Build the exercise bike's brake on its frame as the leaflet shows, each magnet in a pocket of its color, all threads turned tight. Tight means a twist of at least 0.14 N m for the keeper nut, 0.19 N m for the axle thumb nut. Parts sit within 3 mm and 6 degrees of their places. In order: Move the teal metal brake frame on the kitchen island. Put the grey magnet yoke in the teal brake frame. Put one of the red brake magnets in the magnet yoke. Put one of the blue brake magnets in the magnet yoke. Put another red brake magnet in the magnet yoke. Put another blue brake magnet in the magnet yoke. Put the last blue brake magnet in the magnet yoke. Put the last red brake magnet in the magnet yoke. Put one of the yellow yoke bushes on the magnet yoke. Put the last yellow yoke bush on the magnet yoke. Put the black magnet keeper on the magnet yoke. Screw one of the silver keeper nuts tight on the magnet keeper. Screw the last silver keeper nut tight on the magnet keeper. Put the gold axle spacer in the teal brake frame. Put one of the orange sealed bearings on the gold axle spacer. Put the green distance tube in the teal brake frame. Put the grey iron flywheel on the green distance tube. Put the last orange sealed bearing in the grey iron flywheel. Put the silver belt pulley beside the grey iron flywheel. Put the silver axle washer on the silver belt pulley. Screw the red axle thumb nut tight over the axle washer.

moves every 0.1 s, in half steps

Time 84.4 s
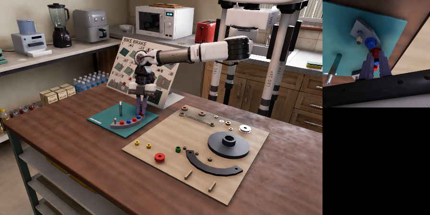C528 R481626472495596471599499483012e569550464

hold
R500502500
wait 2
R500502500501500497511
hold
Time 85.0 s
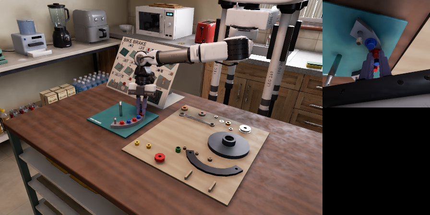C528 R481626472496596471599499483012e568551464

R500502500500500500500
hold
hold
hold
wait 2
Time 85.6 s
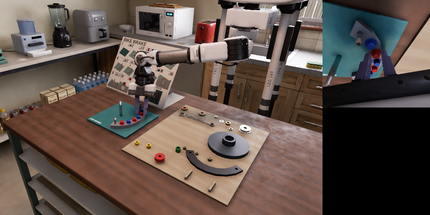C528 R481626472496596471599499483023e568551464

R500484500
R501468497
R500466485502498499500
R501476469506494499505
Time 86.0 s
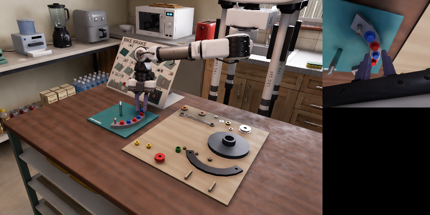C528 R481621470497596472599499484023e569549464

R502488442511490500500
R503498420514488498500
R502504398519484498500
R502508387522482499500
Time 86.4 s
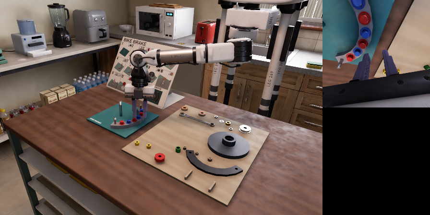C528 R481620452500599483600499494028e571552463

R502514383522482501500
R502518389520482500500
R503518404516484501500
R500514428512488501500
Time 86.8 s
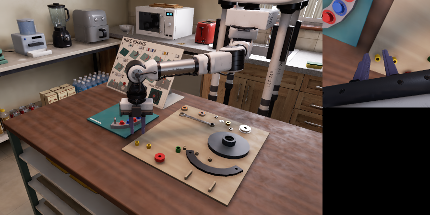C528 R481623433501600497600499505028e566559464

R499510454507492501500
R498506477
R500502491
R501500497500500500500
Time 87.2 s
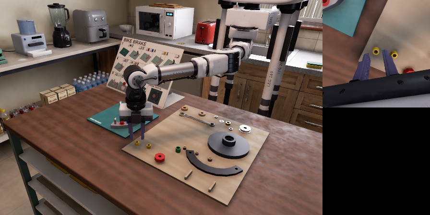C528 R481625426501600500600499508028e562562465

hold
hold
hold
hold
R500508500
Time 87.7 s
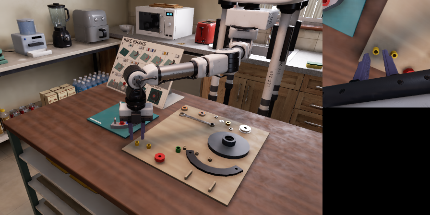C528 R481625426501600501600499509028e562562465

R500516500
R498526501
R498528501
R500522500
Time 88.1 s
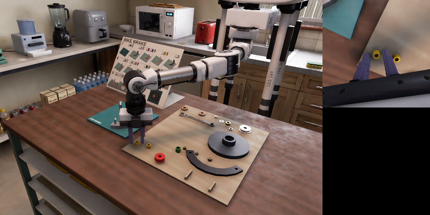C528 R481630426501600501600499508028e562564465

R500512500
R499504498
hold
R500500500
R500500500500500500472
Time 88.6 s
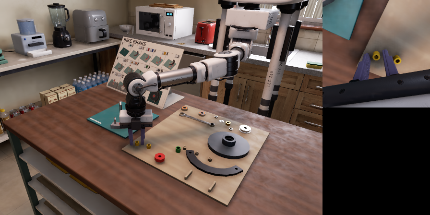C528 R481631426501600501600499508028e562565465

R500500500
hold
hold
hold
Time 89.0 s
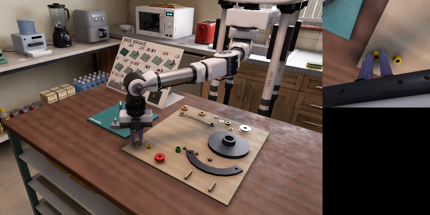C528 R481631426501600501600499509015e562565465

hold
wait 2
R500490500
R501480502
R500462511
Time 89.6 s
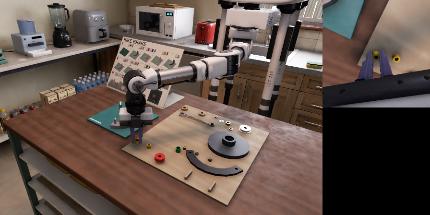C528 R481628426501600500600499509014e562564465

R500448524500496500500
R498440549500492500500
R496444574500488500500
R495460601500484500500
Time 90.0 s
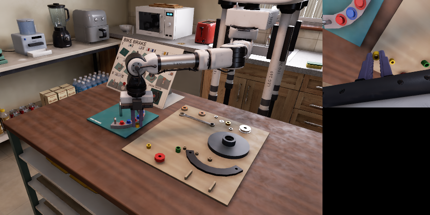C528 R481616438500600500599500515014e567557464

R496478618502482499500
R495490625502480499500
R494498628502480499500
R494500626502480499500
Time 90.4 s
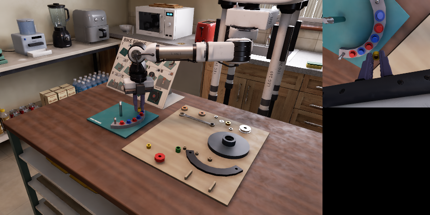C528 R480615464501600500596499529014e570552463

R494502621502480499500
R494502604502482499500
R498506582502488499500
R499510551502492499500
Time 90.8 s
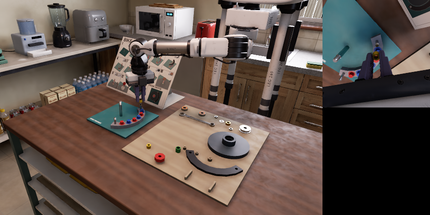C528 R480615484501600500592499539014e568549465

R499512527
R499510512
hold
hold
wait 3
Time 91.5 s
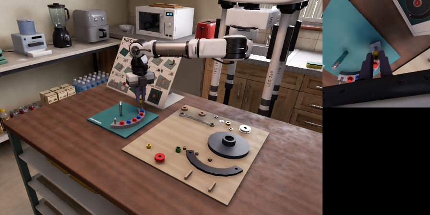C528 R480617487501600501591498540014e566550465

R500504500e503512497
R500508500e503512497
R500512500
R500512500
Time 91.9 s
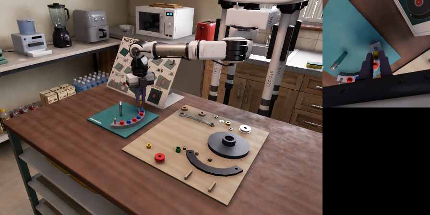C528 R480618486501600501591498540014e566551465

R500512500
R500512500
R500512500
R500512500
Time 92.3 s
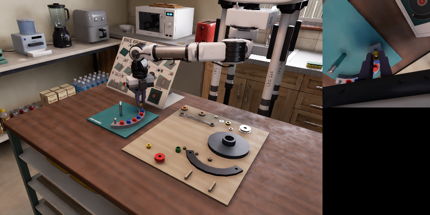C528 R480621486502600500591498540014e566553465

R500512500
R500512500
R500512500
R500512500
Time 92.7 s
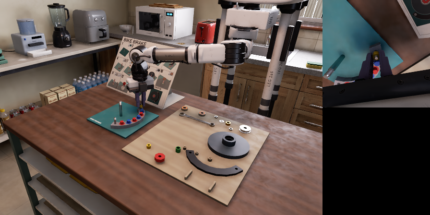C528 R480623486502600501591498540014e566554464

R500510500
R500510500
R500512500
R500510500
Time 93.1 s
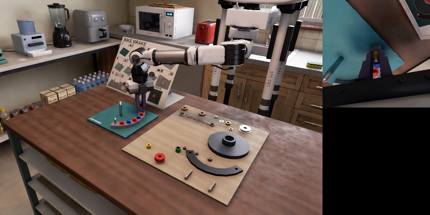C528 R480626486501600501591498540014e566555464

hold
hold
R502500499500498500510
hold
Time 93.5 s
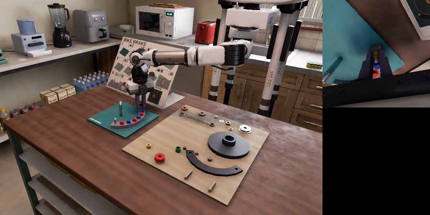C528 R480626486501600501591498541014e566555464

hold
hold
hold
hold
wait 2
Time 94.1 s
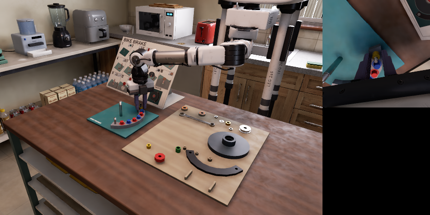C528 R480626486501600501591498541024e566555464

R498492501
R498480501
R500464500
R501454497500502500500
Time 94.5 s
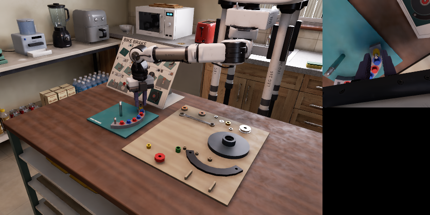C528 R480621486501600500591498541024e566553465

R501458493501504502500
R504470480500508500504
R510486454500520500500
R513498428500534500500
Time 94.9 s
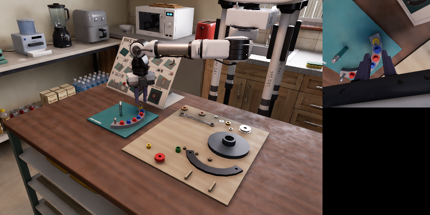C528 R481616480501600501595499531028e569550464

R521510401500546500500
R524516384500554500500
R528522373500558500500
R527524371498562501500
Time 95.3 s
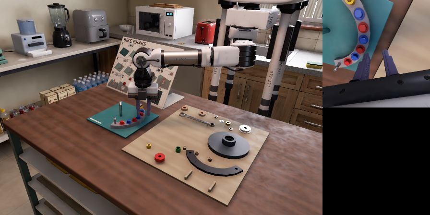C528 R485619459501600501600499498028e575555461

R527524371498562501500
R526522374498560501500
R525518385500554500500
R520514403500548500500
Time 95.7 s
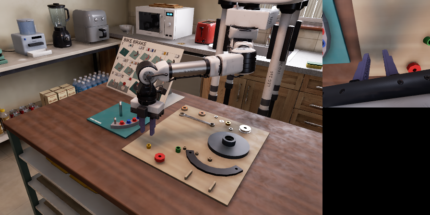C528 R491623430501600501588500453028e576560460

R512508431498534501500
R507506457498522501500
R503502479
R501500493
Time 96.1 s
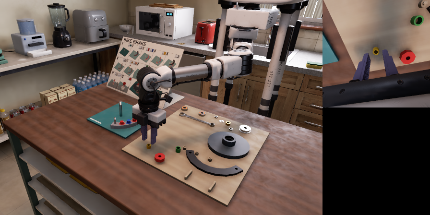C528 R492624422501600501581500441028e573562461

hold
hold
R500508500
R500518500
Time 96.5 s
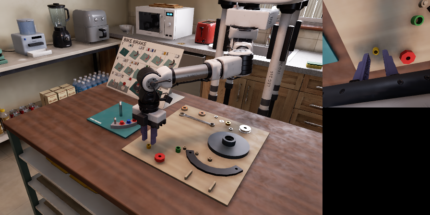C528 R492625422501600500581500441028e573562461

R498526501
R498528501500502500500
R498522501
R500512500
